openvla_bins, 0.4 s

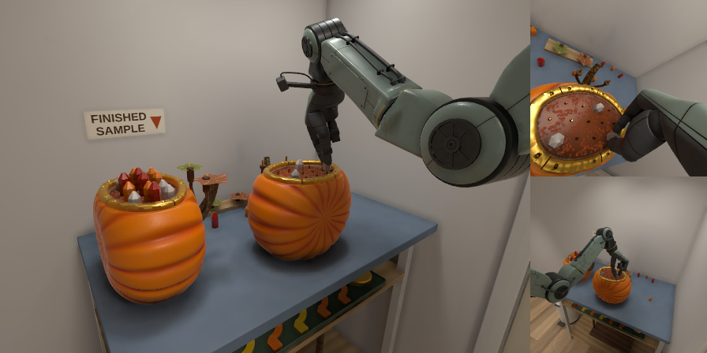R 147 -46 719, 23 97 9, -2 -9 100, 3, tips 21 40 148, 22 70 150, 8 54 76, -13 52 68. Base. Camera 414, 2 -95 -31

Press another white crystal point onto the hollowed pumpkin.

128 128 128 128 128 128 0 128 128 128 128 128 128 128 128 128 128 128 128 128 128 128
